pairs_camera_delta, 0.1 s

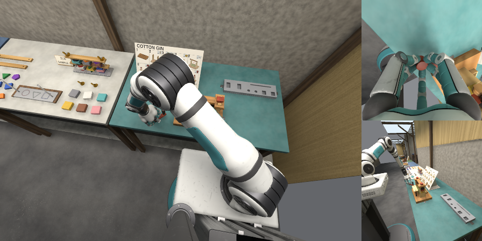R -158 -10 956, 20 27 94, 98 -10 -18, 21, tips 0 -18 146, 18 -4 146, 11 16 146, -10 16 147, -17 -6 147. Base. Camera 1723, 0 -43 -90

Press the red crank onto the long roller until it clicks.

position x=+1 y=-4 z=-9 rotation rx=-0.2 ry=+0.2 rz=-0.1 grip=+3 thumb thumb_x=+0 thumb_y=+31 thumb_z=-22 index index_x=-42 index_y=+10 index_z=-37 middle middle_x=-23 middle_y=-33 middle_z=-32 ring ring_x=+23 ring_y=-38 ring_z=-38 little little_x=+40 little_y=+14 little_z=-36 | base forward=+0 left=+0 turn_left=+0.0
